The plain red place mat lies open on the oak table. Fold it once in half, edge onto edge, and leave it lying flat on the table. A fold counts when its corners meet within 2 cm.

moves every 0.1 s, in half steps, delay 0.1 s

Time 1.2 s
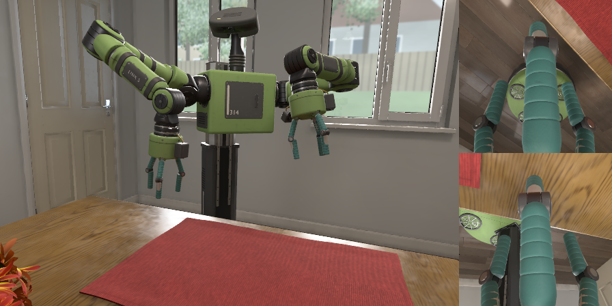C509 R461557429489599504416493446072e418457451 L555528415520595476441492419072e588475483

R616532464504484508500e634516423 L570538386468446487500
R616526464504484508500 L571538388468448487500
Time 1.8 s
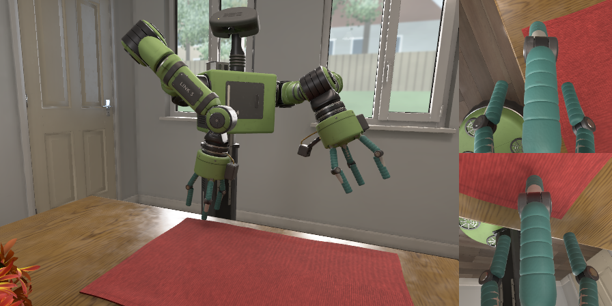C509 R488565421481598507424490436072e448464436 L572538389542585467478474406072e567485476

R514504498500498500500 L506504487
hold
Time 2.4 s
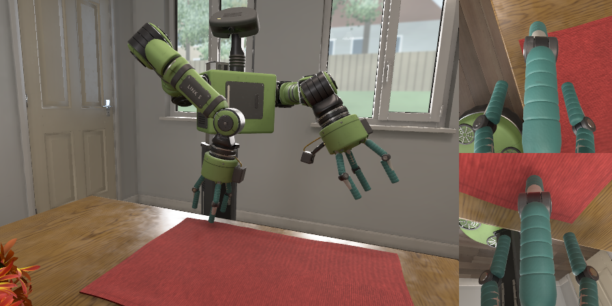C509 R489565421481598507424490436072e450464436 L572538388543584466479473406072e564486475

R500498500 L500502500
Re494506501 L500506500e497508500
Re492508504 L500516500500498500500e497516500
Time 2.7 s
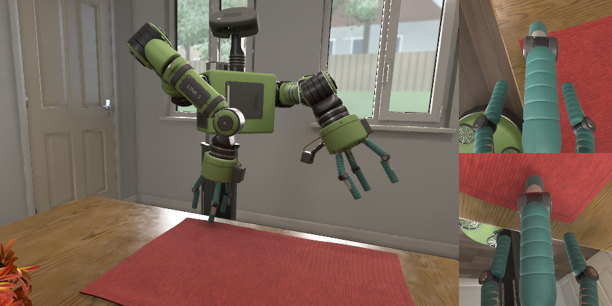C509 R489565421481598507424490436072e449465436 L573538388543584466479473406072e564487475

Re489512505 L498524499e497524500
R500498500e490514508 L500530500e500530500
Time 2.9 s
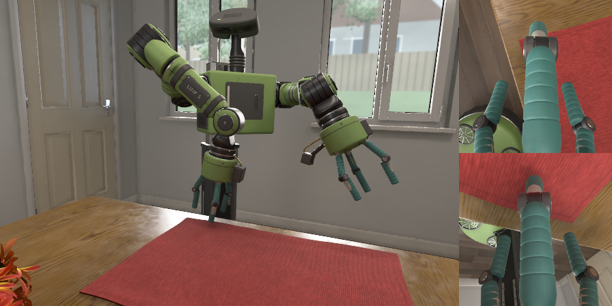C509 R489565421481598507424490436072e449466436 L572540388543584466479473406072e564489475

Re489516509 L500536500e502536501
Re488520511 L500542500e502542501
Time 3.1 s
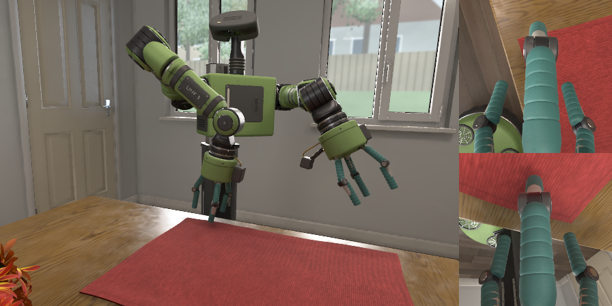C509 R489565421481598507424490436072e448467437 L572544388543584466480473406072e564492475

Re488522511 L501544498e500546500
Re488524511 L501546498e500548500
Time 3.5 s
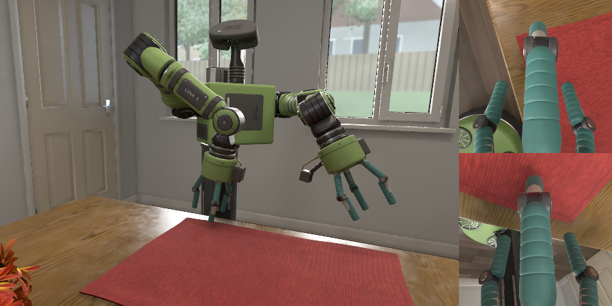C509 R489565421481598507424490436072e445471439 L572552388543584466480473406072e563500475

Re489526512 L500546500e503546500
Re489526512 L500542500e502544501
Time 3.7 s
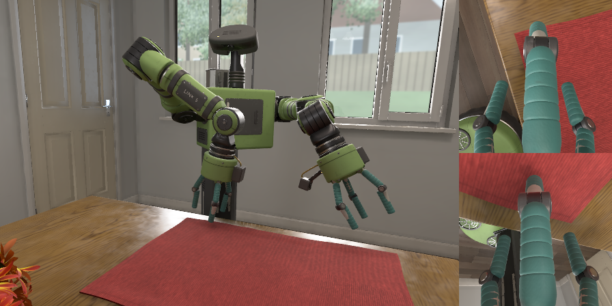C509 R489565421481598507424490436072e444474440 L572556388543584466480473406072e564505475

Re492522511 L500538500e502538501
Re494520508 L500532500e502532501
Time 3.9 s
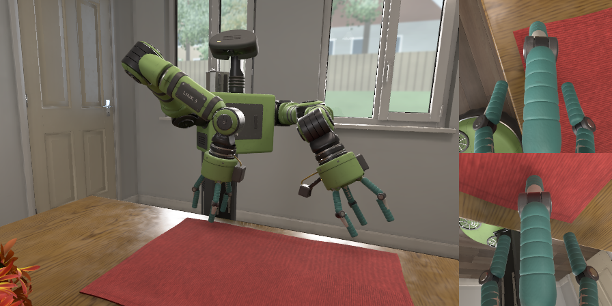C509 R489565421481598507424490436072e443476441 L572559388543584466480473406072e564509475

R500502500e495516507 L500524500e500524500
Re498510503 L500518500e500516500
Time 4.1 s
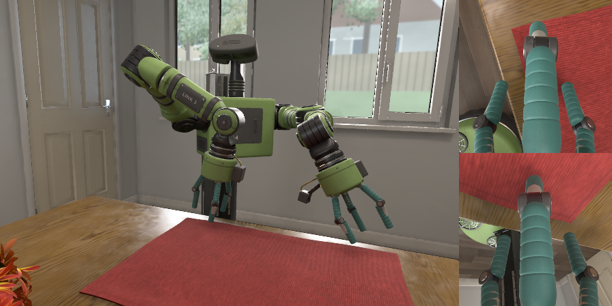C509 R489565421481598507424490436072e443477442 L572563388543584466480473406072e564511475

Le500510500
hold
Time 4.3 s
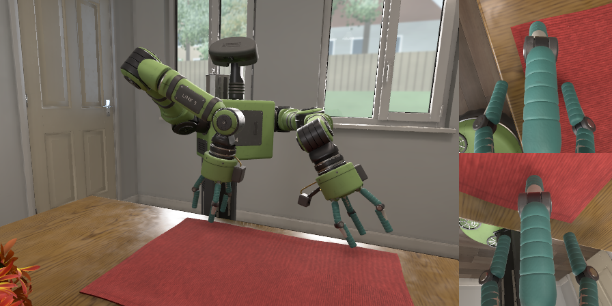C509 R489565421481598507424490436072e443478442 L572564388543584466480473406072e564512475

hold
hold
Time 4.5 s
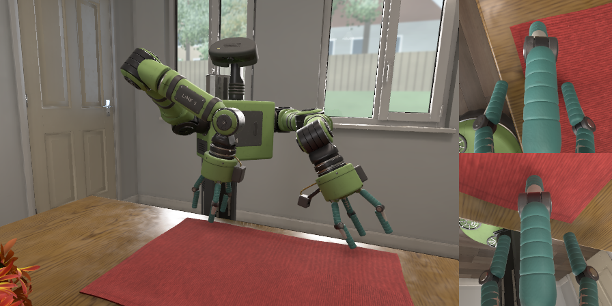C509 R489565421481598507424490436072e443478442 L572564388543584466480473406072e564512475

R500504500 L500502500
R500508500 L501506498
R500510500 L500510497
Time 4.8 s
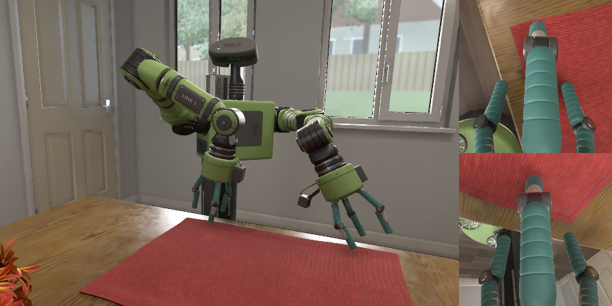C509 R489565421481598507424490436072e443478442 L572564388543584466480473406072e563512475

R500512497 L500512497
R500514497 L500512497
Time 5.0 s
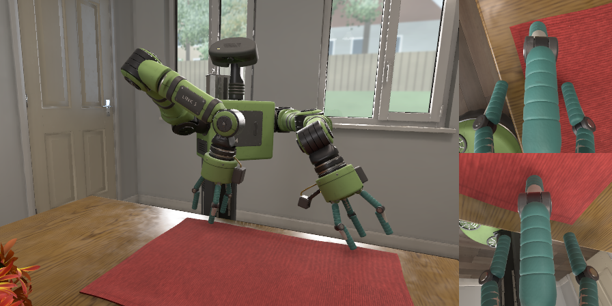C509 R489566421481598507424490436072e443479442 L572565388543584466480473406072e562513475

R500514497 L502512497
R500514500 L501512498
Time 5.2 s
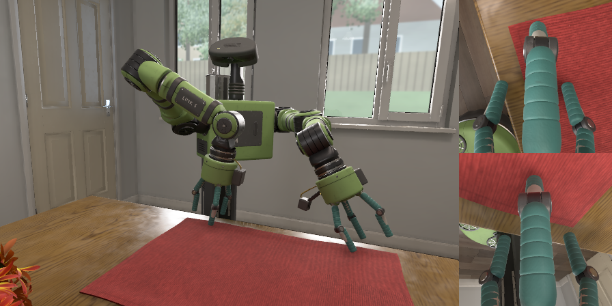C509 R489567420481598507424490436072e443479441 L573566388543584466480473406072e561514475

R500512500 L501512498
R499512502 L500510500
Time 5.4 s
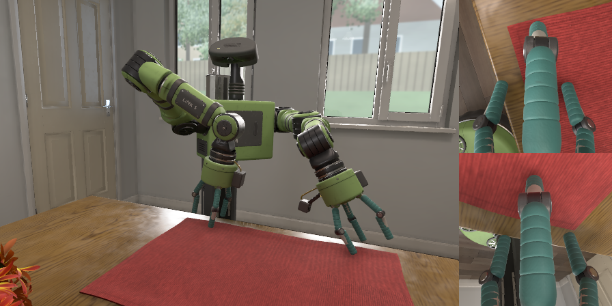C509 R489569420481598507424490436072e444480441 L573567387543584466480473406072e561514475

R500510500 L500510500
R500498500 L500500500
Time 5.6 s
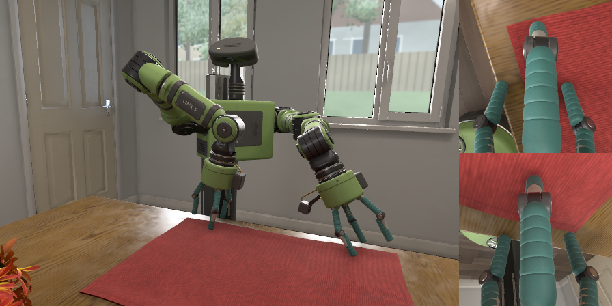C509 R489569420481598507424490436072e444480441 L573567387543584466480473406072e561515475

hold
hold
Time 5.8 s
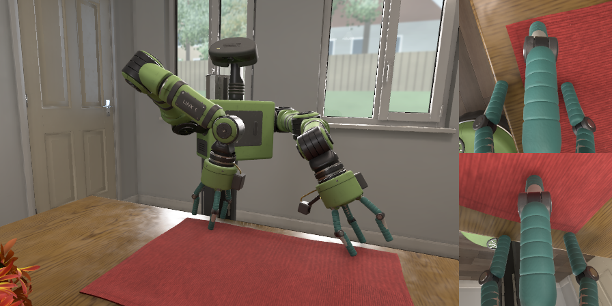C509 R489569420481598507424490436072e444480441 L573567387543584466480473406072e561515475

hold
hold
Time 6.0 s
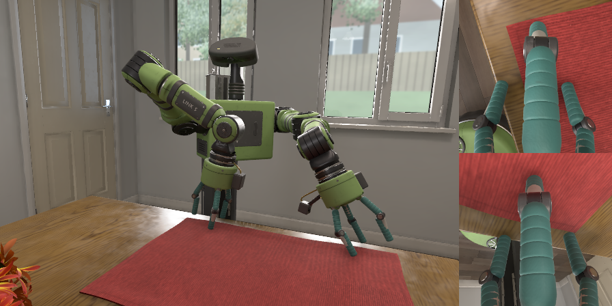C509 R489569420481598507424490436072e444480441 L573567387543584466480473406072e561515475

hold
R501506498 L499506502
R503508500500500500484 L495508504500500500484
R507508497 L491510506
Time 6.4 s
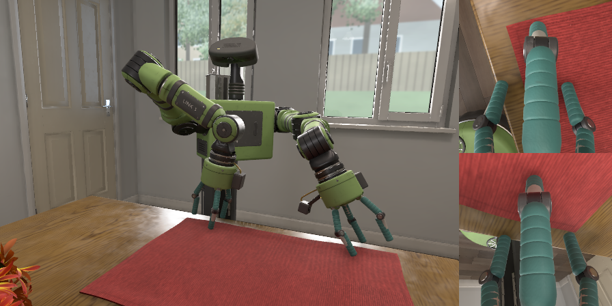C509 R489569420481598507424490436072e444480441 L573567387543584466480472406072e561515475

R509504497500498500468e505512493 L489508509500502500469
R511504498 L489508512
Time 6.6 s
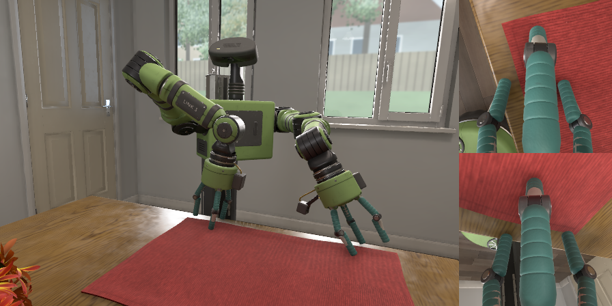C509 R491569420482598506424490435040e445480441 L570568388543584465479472406043e563514475

R509506497502500501490 L491510513501500498490
R512506496502500501490 L485508511503500500490
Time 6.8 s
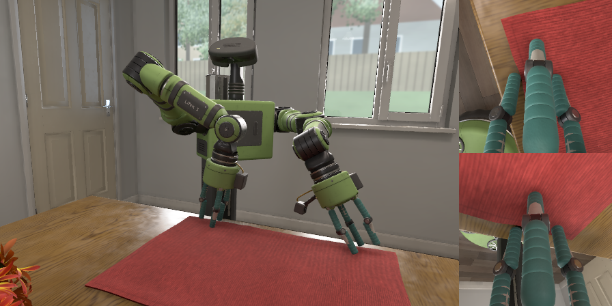C509 R491569420481598506425490435037e445481440 L570568389543583465479472406037e566514476

R509508497502500501490 L483510510502500501490
R508508499503500500490 L485512507502500501490
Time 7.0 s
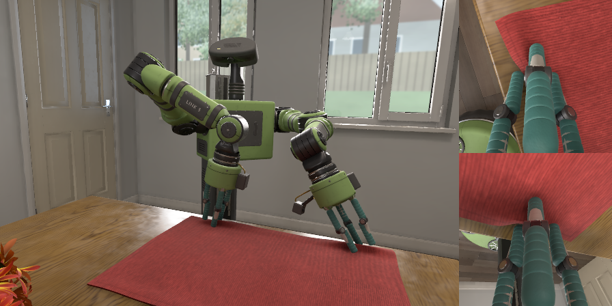C509 R492569419481598506424489435030e446481440 L569568390543583466479472406027e566514476

R506510499503500500490 L495512504500500500490
R502508501503500500490 L497510500502500501490
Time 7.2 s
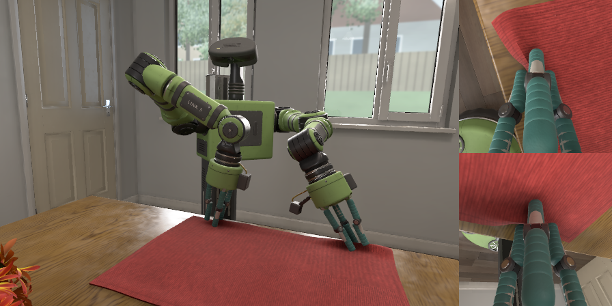C509 R493569419481598506424489435019e446481440 L568569391544583466479472406017e567514476

hold
R498508499502500501497 L500508497502500501497
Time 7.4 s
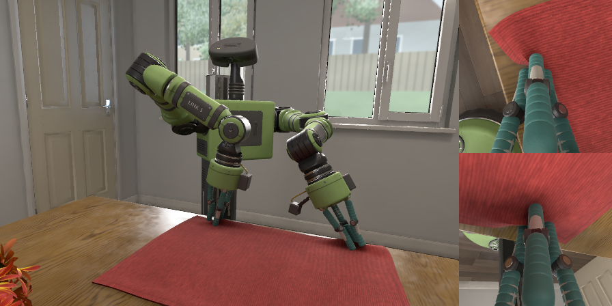C509 R493570419481598506424490435009e446481440 L568569391543583466479472406010e567514476

hold
hold
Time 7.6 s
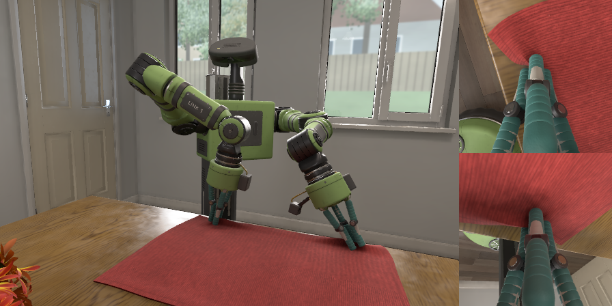C509 R493570419481598506424490435006e447481439 L568569391543583466479472406009e566514476

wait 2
R500502500 L500504500
R500496503 L500498503
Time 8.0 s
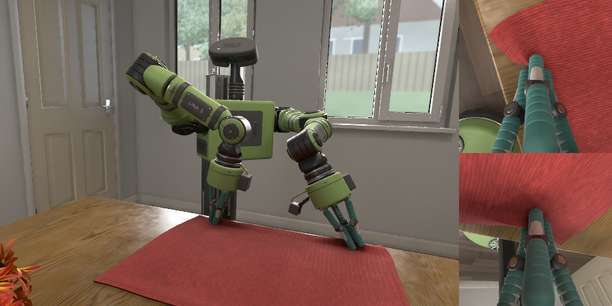C509 R493570419481598506424490435006e447481439 L568569391543583466479472406009e567514476

R503482507 L503482507
R505462513 L505462513502500501500
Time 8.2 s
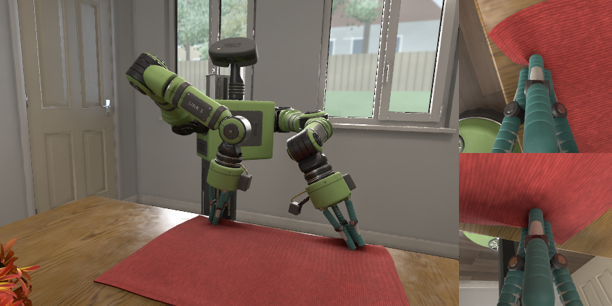C509 R493569420481598507424490435006e447481440 L568569391543584466479473406008e568513476

R511436522e487474515 L510436524
R513418534e481476516 L513418534500500503500
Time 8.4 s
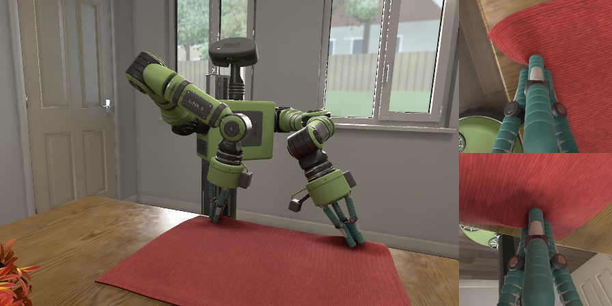C509 R494566421481598507424490435006e446479441 L568565392543584466479473406008e571510477

R516408540e483474517 L517410541
R517406546502500501500 L520408548500500503500
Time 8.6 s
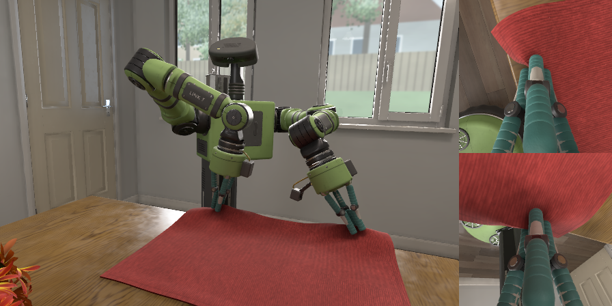C509 R495558424481598507424490435006e444476443 L570558396542584466479473406008e577505478

R521408551e496470519 L523410555
R523412558e499476516 L523414558500500503500
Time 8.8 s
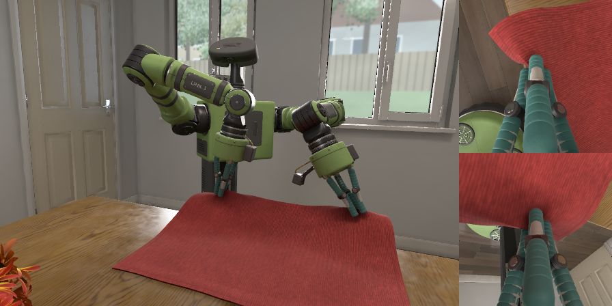C509 R496549428481598507424490435006e443473445 L571549400542584466479472406008e583499481

R523424555502500501500e502478514 L523424555
R517438546 L518438547503500502500
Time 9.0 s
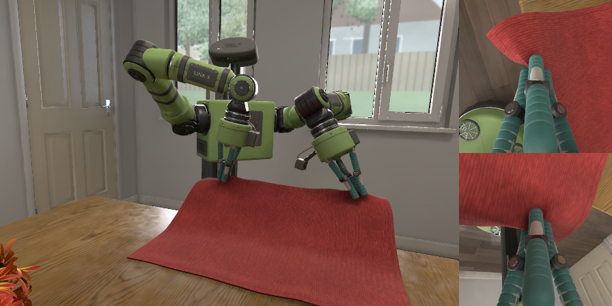C509 R499541433481598507424490435006e443471446 L573542405541584466479472406008e589495485

R513460531 L514460532
R507478517 L507478517
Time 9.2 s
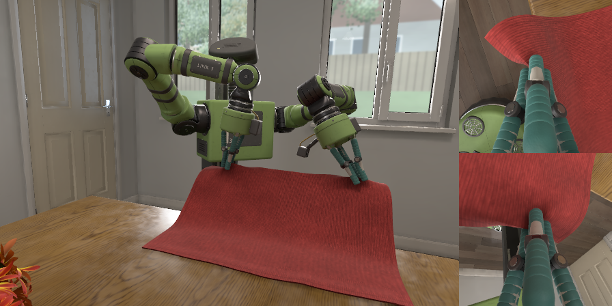C509 R500535438481598507424490435006e444469447 L575535410541585466480473406008e591492487

R503492507
hold
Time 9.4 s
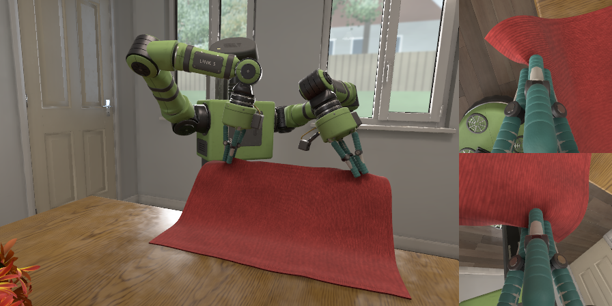C509 R501534439480598507424490435006e444468448 L576534411540585467480473406008e592492487

L500500500
R500500500
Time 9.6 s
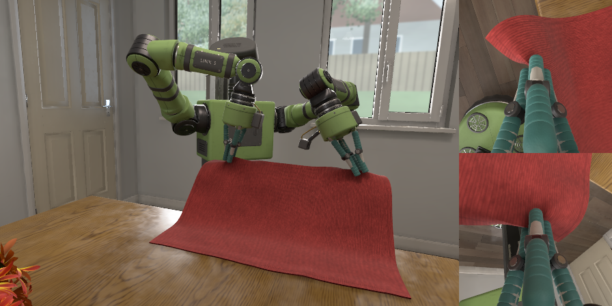C509 R501534439481598508424490435006e444468448 L576534411541585467480473406008e592492487

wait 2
R497502493 L497502493497498500500
R491504482 L493504483495498504500
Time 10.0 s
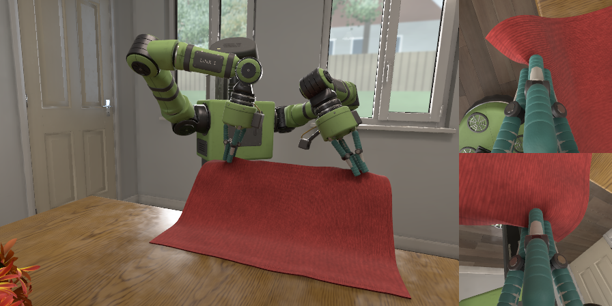C509 R501534439481598508424490435006e444468448 L576534411541585467480473406008e592492487

R480510455498500496500 L483510459489494509500
R470518428499500492500 L474516436481492516500
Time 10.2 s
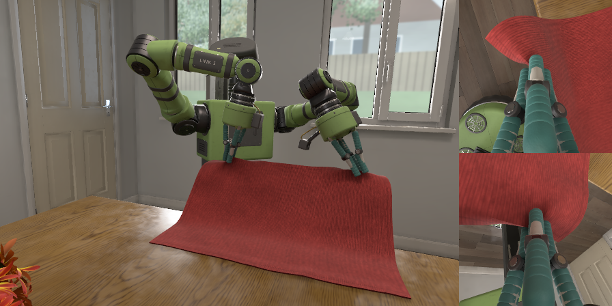C509 R500534437481598508424490435006e443469447 L575535409540585466481471406008e590492486

R463528406496500488500 L465526414476488520500
R457540397496500488500 L461538405471488524500
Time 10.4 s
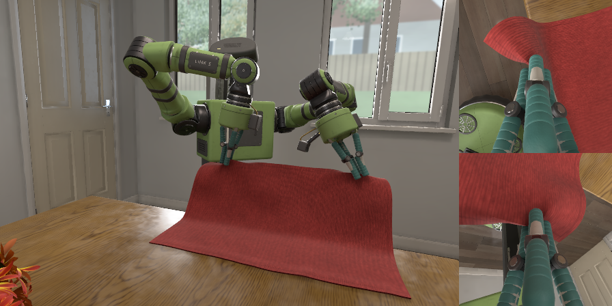C509 R496537428485599507424493435006e439472446 L572537401535585461487463408008e586495484

R459554398494500488500 L461554405468486524500
R461568405494500488500 L465568410467486526500
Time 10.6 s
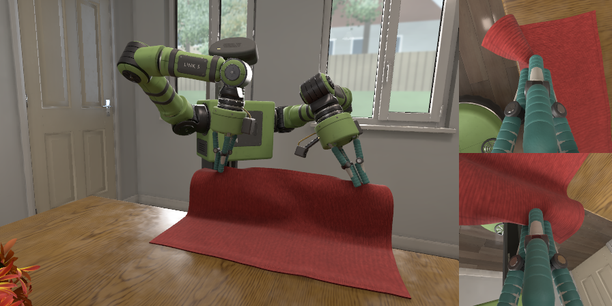C509 R493540420488599506424494436006e436476445 L569540394532584456492456410007e582499481

R468580417494500488500e478556480 L470582418467486526500
R471588426494498488500 L474588426467486526500
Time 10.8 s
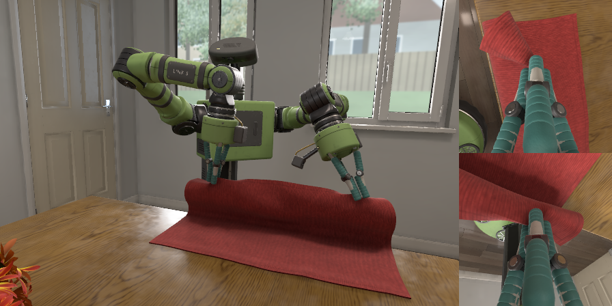C509 R490546412491600504424496436006e434481443 L566546386527582450501447415007e578505479

R476584437495498489500 L477584435470488523500
R481574447494500491500e497526491 L481574447475490519500
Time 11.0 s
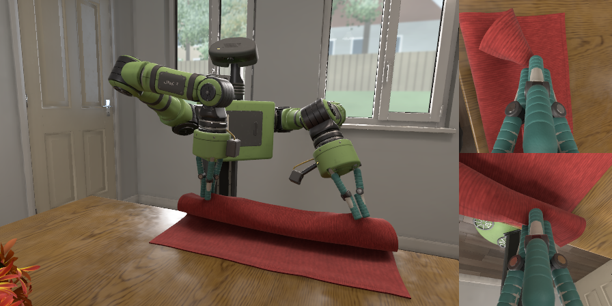C509 R487554405495600503424498435006e433486442 L564554380524579443509440421006e575511477

R486556461496500492500e502514494 L484558460480492515500
R491540472 L488544472485494511500
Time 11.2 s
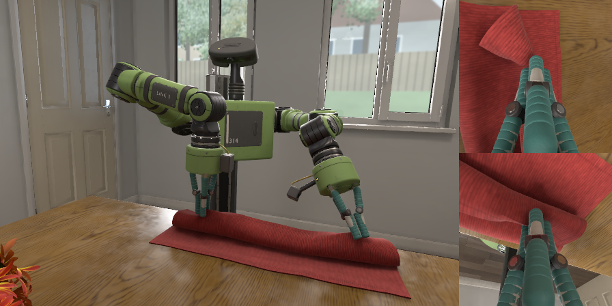C509 R486561401497600502424499435006e433487441 L562561375521576438515435426006e571515477

R495522482498500496500 L494526481490496508500
R497514491 L497514491
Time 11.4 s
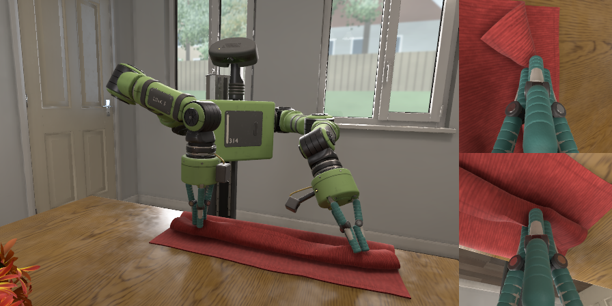C509 R485564398499600501424500435006e434488440 L561564373520574435518432429006e569517476

hold
hold
